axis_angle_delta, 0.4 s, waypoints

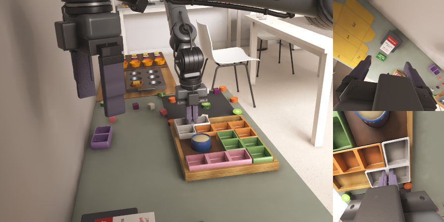R 54 -218 37, 1 0 -100, 97 -26 1, 7. L 394 187 337, 5 4 -100, 22 -98 -3, 94. Base. Camera 462 658 517, -32 -86 -41, -93 37 -7

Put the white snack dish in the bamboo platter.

right position: 0.0 0.0 -0.3; rotation: 0.81 -0.58 -0.04 0.1; gripper: 1.9
base: 0.0 0.0 0.0
